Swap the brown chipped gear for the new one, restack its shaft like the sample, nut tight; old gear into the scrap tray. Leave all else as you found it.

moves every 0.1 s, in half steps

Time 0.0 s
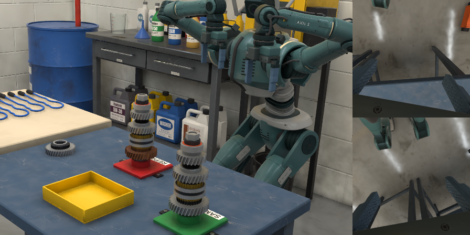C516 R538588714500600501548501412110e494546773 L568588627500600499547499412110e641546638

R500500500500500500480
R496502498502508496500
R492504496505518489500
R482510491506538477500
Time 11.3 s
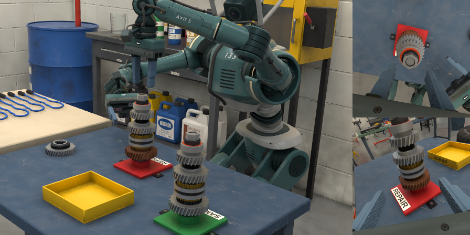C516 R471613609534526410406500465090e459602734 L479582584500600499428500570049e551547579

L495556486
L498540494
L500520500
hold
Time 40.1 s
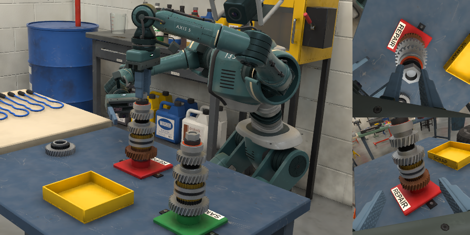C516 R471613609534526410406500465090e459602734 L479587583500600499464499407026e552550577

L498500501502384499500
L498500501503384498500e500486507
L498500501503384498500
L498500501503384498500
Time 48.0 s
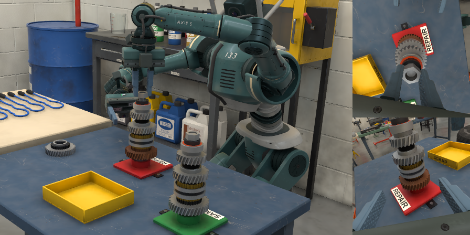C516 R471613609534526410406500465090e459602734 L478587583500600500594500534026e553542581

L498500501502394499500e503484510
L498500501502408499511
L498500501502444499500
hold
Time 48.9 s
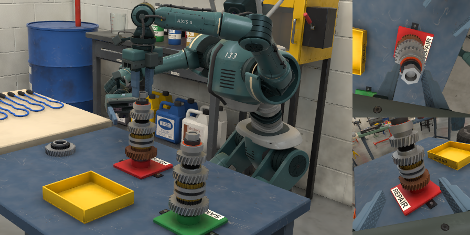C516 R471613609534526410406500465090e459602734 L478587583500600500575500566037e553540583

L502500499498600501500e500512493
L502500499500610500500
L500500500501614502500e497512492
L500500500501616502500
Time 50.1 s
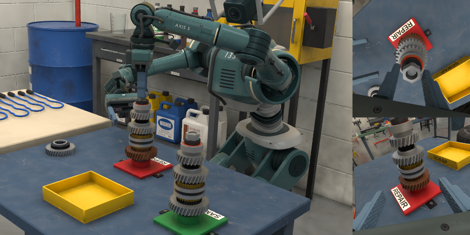C516 R471613609534526410406500465090e459602734 L478587583501600500485500401037e551549578

R504504492 L500502500500616503500e499510496
R507508482 L499500498498616501500
R512516466 L500498500498616501500
R516524451 L500500500500616500500e498508497
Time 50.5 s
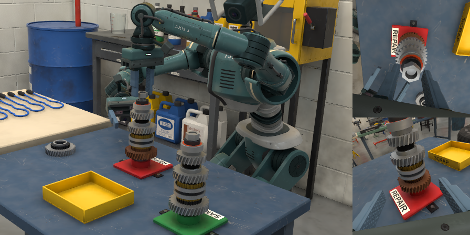C516 R473615604534526410406500465090e460603730 L478587583500600499416499446037e551551577

R521526442 L502500499500616500500
R520522443 L500500500500616500500
R518516447 L500502500500616503500e499510496
R515508454 L500500500500616503500
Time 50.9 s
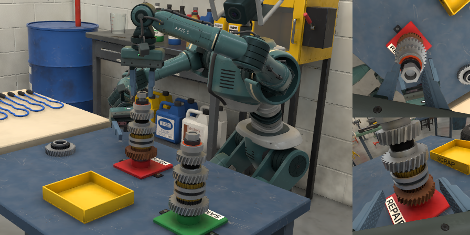C516 R476619593534526410406500465090e464606718 L478587583500600500401500516037e550553576

R512502466 L500500500501616502500
R507500480 L500500500500616500500e496508498
R503500490 L500500500498606501500
L501498502498590501500
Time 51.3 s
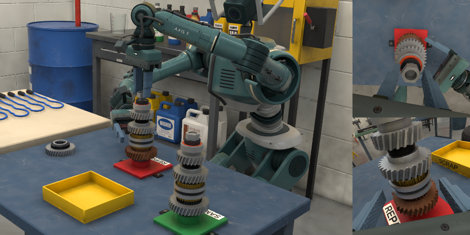C516 R478619588534526410406500465090e466606713 L478587583499600500449500586037e550555576

L500500500500556500500
L499502498500522500500
hold
L500500500500500500463
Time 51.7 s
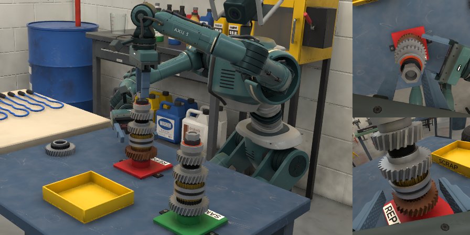C516 R478619588534526409406500465090e466606713 L478587583500600500465500594037e549556576

hold
hold
hold
hold
hold
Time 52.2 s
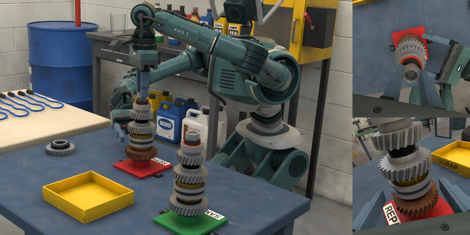C516 R478619588534526409406500465090e466606713 L478587583500600500465500593026e549556576

L500500500500470500500e504492502
L500500500500436500500
L500500500500408500500
L498500501500398500500e504492502
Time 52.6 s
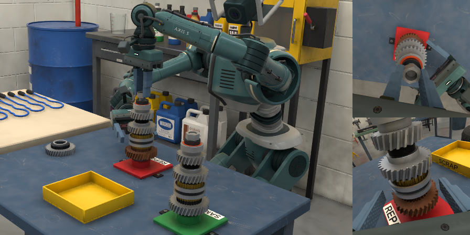C516 R478619588534526409406500465090e466606713 L478587583500600500425500566026e550555576

L498500501502402499500
L500500500502420499500
L500498500500452500500
L500496500
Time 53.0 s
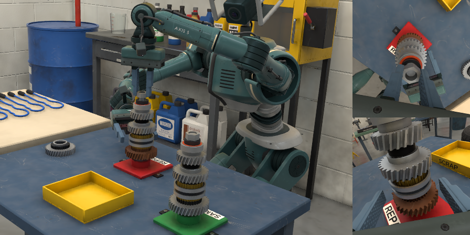C516 R478619588534526409406500465090e466606713 L478587583500600499403500524026e550554576

L498494501
hold
L500496500
hold
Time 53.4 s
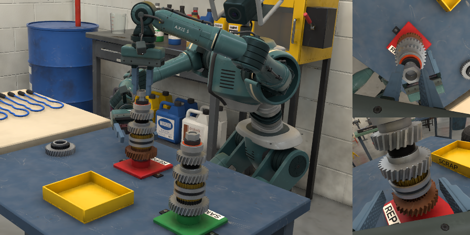C516 R478619588534526409406500465090e466606713 L478586583500600499403500525026e550554577

hold
hold
L500492500
L500484493
R500500500499500498500 L498480474500502500500
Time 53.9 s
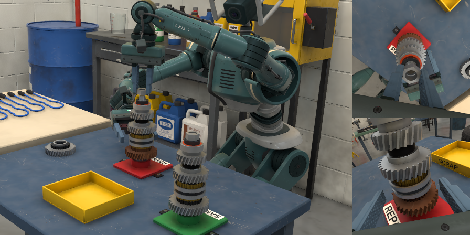C516 R478619588534526409406500465090e466606713 L478584583500600499403500525026e550553577

L498486451500504500500e498492504
R499502498 L504512429500504500500e508504494
L513540418500504500500
L529566418500506500500
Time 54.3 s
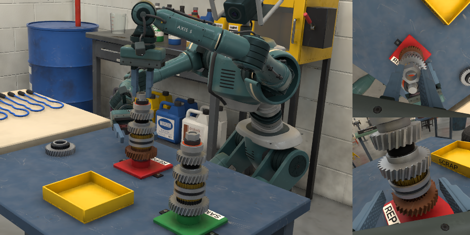C516 R478619588534525409406500465090e466606713 L479586570500600500404500527026e551554576

L538578431500506500500
R504498495 L550584450498506501500
R505500486 L558588464498506501500e571540464
R509500476 L562592476500506500500e574540469
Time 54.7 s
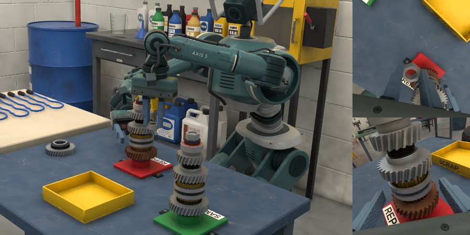C516 R478619588534525409406500465090e467606712 L487601559500600499405500531026e563563568

R512500469 L562594486500506500500e572538476
R513500468 L559596496500506500500
R510500470 L557598502500506500500
R508498477 L542594506502504499500
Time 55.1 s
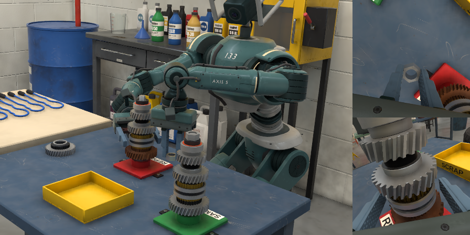C516 R481619581534525409406500465090e470606705 L500621556499600499407500536026e577572564

R505500484 L529588506502504499500
L515568504
L507546500500502500500
L500526500
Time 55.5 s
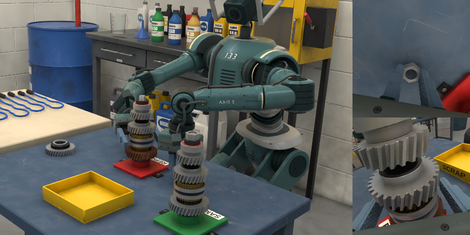C516 R481619578534525409406500465090e472606703 L506638557500600500408500538026e581577563

R500500500 L500518500
L500510500
L500508500
L500508500500500500500
R500502500500500500460 L500508500500500500522
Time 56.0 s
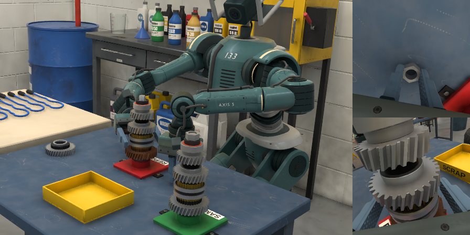C516 R482619578534525409406500465090e472606703 L506640557500600500408500538026e581578563

R500502500500500500460
R499500498500500500460
R500498500500500500460
R500498500500500500460
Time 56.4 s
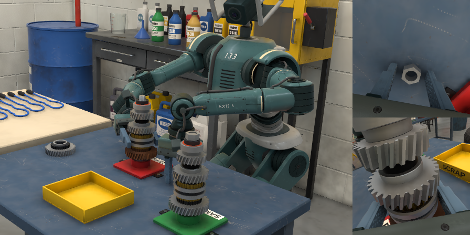C516 R481619578534525409406500465072e472606703 L506641557500600500408500539048e580578563

R500498500500500500490
R500498500500500500490
R500498500500500500490
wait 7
R501496502
hold
hold
hold
R500492500 L500500500500500500528
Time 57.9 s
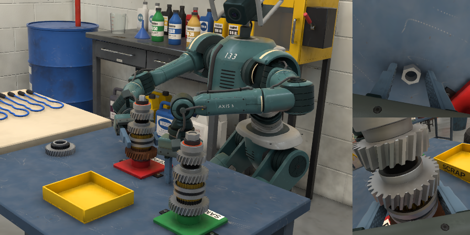C516 R481619578534525409406500465072e472606703 L506641557500600500408500538048e581578563

R500488500
R500474500
R500456500
R499432498
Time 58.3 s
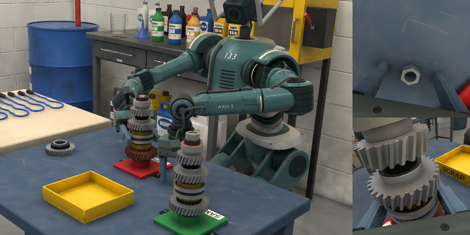C516 R481616578534526410406500465072e471604703 L505641557500600500408500538076e580578563

R498414501
R498406501
R498402501
R498408501
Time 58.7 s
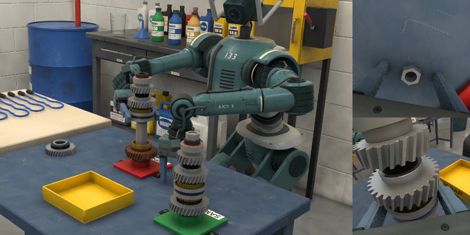C516 R481601578534526410406501465072e468593703 L505641557500600500408500538076e580578563

R498406501 L501496502
R496408505 L502488503
R493408510 L503474508498502501500
R482416523 L508450521497508502500e516482501
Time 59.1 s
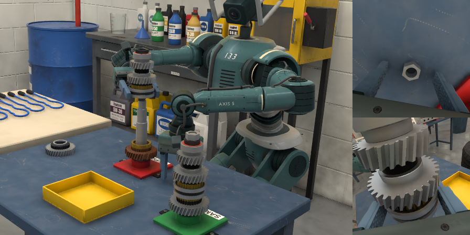C516 R481583579534527410406501465072e468583703 L506638558499600499408500539076e581577563

R471428534 L512434539492514503500e521476502
R457444550 L512432563486516505500
R449458558 L508440581480518510500
R440472567 L500452583475518514500
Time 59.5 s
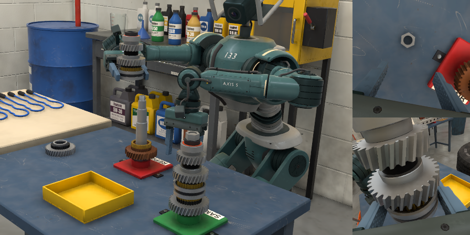C516 R471574589534526410406500465072e464578710 L508625572493599489414500550076e585573563

R438484571 L489462578470514517500
R434492572 L478474567469510518500
R434496572499502498500 L469480558468508521500
R435496574 L460488547468506521500e449478506
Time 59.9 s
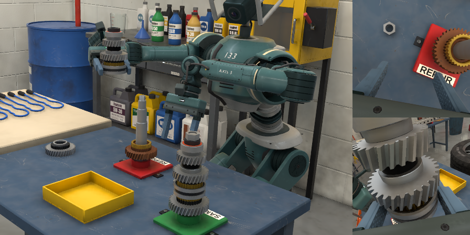C516 R459574602533526409406501466072e459581722 L503620583480593470417500556076e581570564

R437498572 L457492540468506521500
R434498572498500501500e488506551 L454496529468504521500
R434500572 L454498522470502523500
R436500571 L454498512468502524500
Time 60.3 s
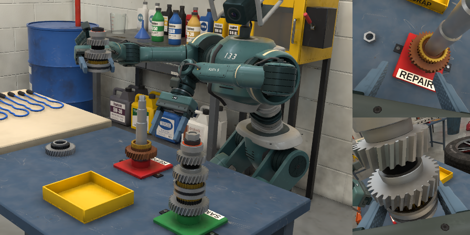C516 R444576618533526409406500466072e457584732 L492619590463578449419500559076e568567566

R437500570500502500500 L455498506468502524500
R440500567 L459500498470502520500
R446496561 L465500494474500519500
R456494551 L480498493482500513500
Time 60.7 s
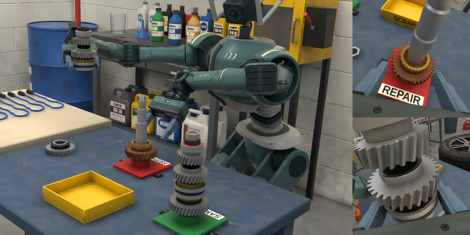C516 R432578630532527409406500467072e456585739 L485619590453562437420500559076e557568569

R468492537497500500500 L489498496490500507500
R482492523 L498498497495500504500
R492490513
hold
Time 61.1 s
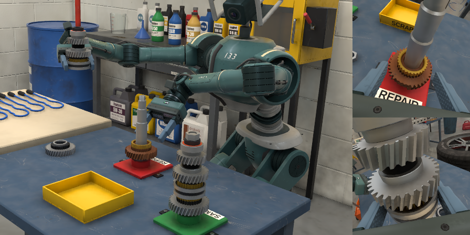C516 R427578635532526409406500467072e456586741 L483619589451557434420500560076e556568569

L503498500
hold
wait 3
R504486502 L504496502
hold
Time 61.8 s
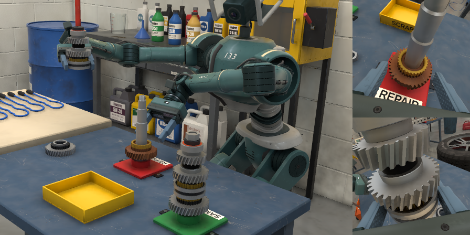C516 R427578635532526409406500467072e456586741 L483619590451557434420500560076e556568569

hold
R502488503 L503498500
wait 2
L498502494
L492504489
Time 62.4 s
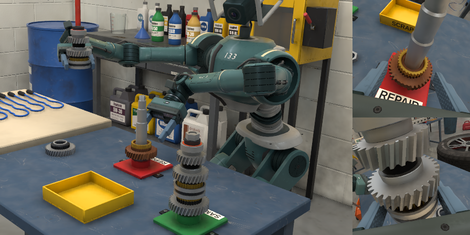C516 R428578635532526409406500467072e456586741 L483619589451557434420500560076e556568569

L484506479
L480508473e503496500
L481506472e504496499
L483500478501500502500e505502496
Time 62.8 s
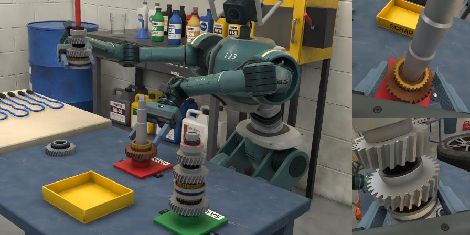C516 R427578635532526409406500467072e456586741 L478621583451557434420500559076e557568569

L490498487
L496498495
hold
L501498502500500500460
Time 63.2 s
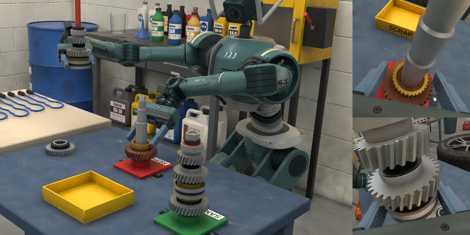C516 R427578635532526409406500467072e456585741 L477621582451557434419500559076e557569568

L503498500500500500460
L503498500500500500460
L503498500500500500460
L501498502500500500460
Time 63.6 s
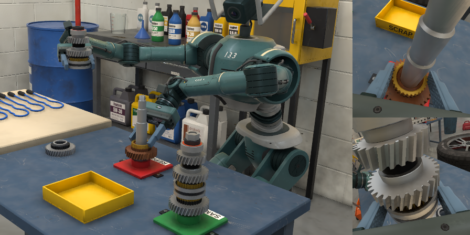C516 R427578635532526409406500467072e456585741 L477621582452558434419500559056e557569568

L501498502500500500490
L501498502500500500490
L503498500500500500490
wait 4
L501490502
L501478502
L501450502
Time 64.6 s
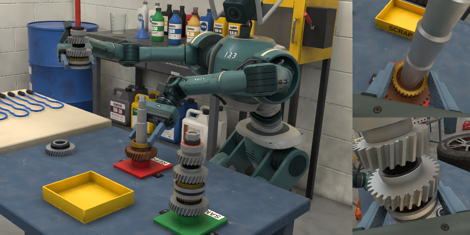C516 R427578635532526409406500467072e456585741 L477619582452558434419500559056e557568569

L503424500
L503402500
L503390500
L501384502e517452510
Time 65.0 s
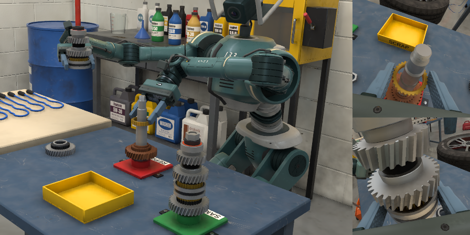C516 R427578635532526409406500467072e456585741 L477601582452558434419500559056e561561569

L497386502498504501500e515452514
L478402507500510503500e504462515
L453426510501516502500
L423464518500524500500
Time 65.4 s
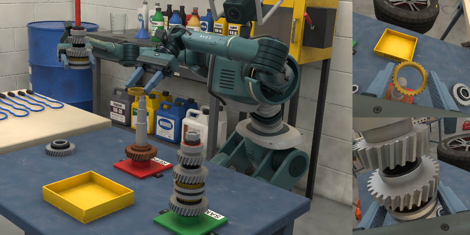C516 R428578635532526409406500467072e456586741 L474582583449558436422500563056e561553572

L404500525498530501500
L396530531498532501500
L396544535500532503500
L403554538500532503500
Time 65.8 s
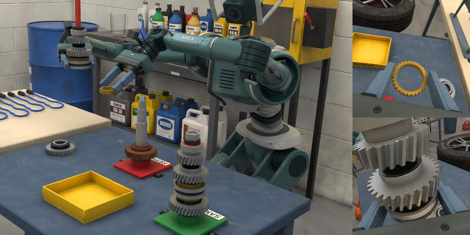C516 R427578635532526409406500467072e456586741 L451585589436558450439500579056e550556575

L408562541500534503500e452528516
L411566542501534502500
L415570544501532502500
L419576546498532501500
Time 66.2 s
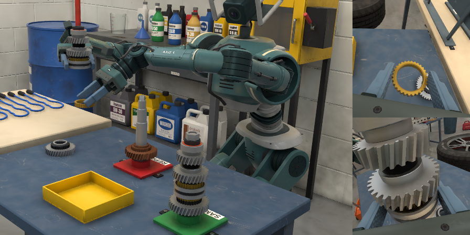C516 R428578635532526409406500467072e456586741 L432598597426558466459500591056e539562580

L426580548498532501500
L432584546501534502500
L440586543501532502500
L455578536500528503500
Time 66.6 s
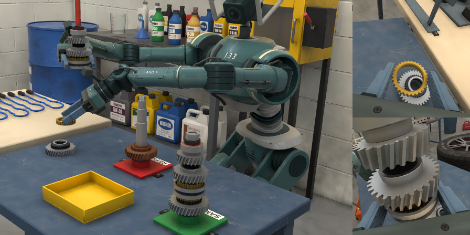C516 R427578635532526409406500467072e456586741 L417615606420558484480499598056e530573585

L470566530498522501500
L485540516500514500500
L496520508
hold
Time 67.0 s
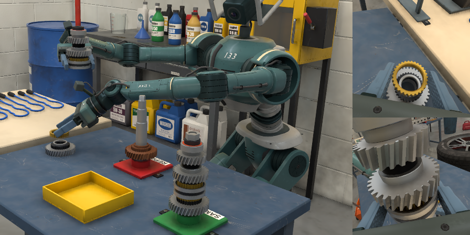C516 R427578635532526409406500467072e456586741 L413625610418558493491500600056e527578587

hold
hold
hold
L501504502
L502512503498500501500
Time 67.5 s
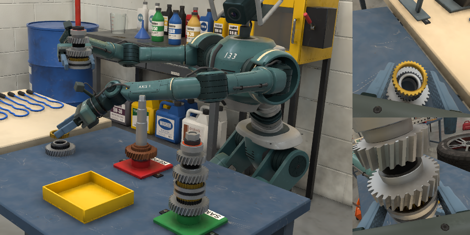C516 R427578635532526409406500467072e456586741 L413625611419558493491500600056e527579587

L502520506
L502526509
L502524506
L502520503
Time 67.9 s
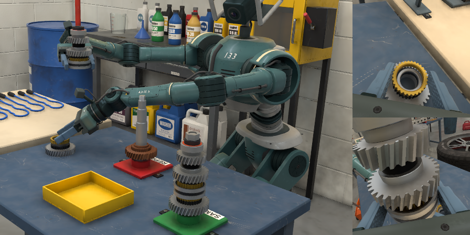C516 R427578635532526409406500467072e456586741 L413631612418557493491500600056e526582588

L503510500
L501506502500500500520
hold
hold
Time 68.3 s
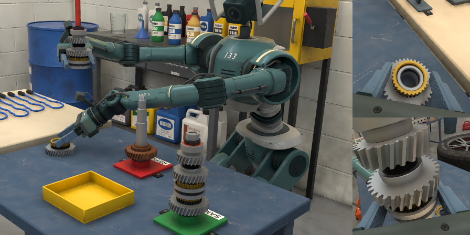C516 R428578635532526409406500467072e456586741 L413633612418557493492500600068e526583588

hold
hold
hold
L510484500500498500500
L520468500500494500500
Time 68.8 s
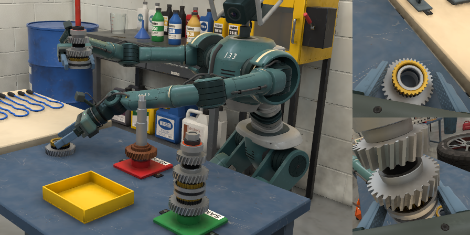C516 R427578635532526409406500467072e456586741 L413633612418557493491500600076e526583588

L544450499500486500500
L569442498500478500500
L592444496500470500500e542460466
L604454492500466500500
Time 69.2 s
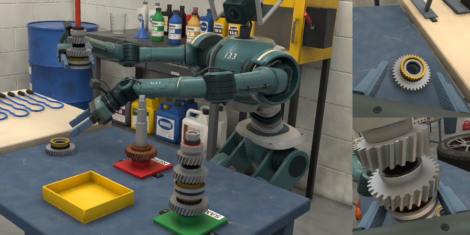C516 R427578635532526409406500467072e456586741 L423623612420557484480500598076e532576582

L614468489500464500500
L618474487500464500500
L620482483499464498500
L620488480499464498500
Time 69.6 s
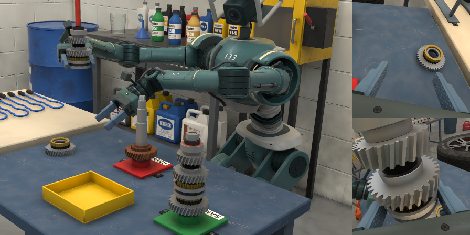C516 R428577635532526409406500467072e456586741 L449616609427557462453500589076e541572576

L621496474499464498500
L619502468499464498500
L612510459499464498500
L600516447499464498500
